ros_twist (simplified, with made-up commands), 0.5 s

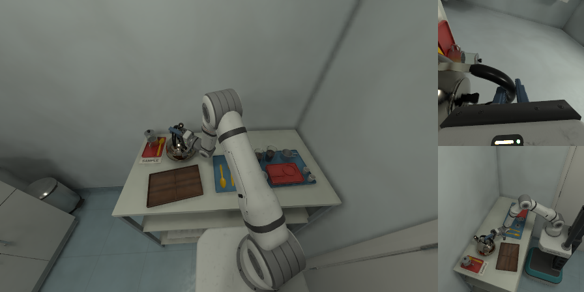R 627 366 1057, 49 85 20, -31 -5 95, 18. Base. Camera 5 146 1571, 69 -4 -72, -6 -100 0

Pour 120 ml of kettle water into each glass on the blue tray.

twist: {linear: {x: 0.001, y: 0.002, z: -0.038}, angular: {x: -0.01, y: 0.00, z: 0.01}}
gripper: {position: 0.000}
cmd_vel: {linear: {x: 0.000, y: 0.000}, angular: {z: 0.000}}
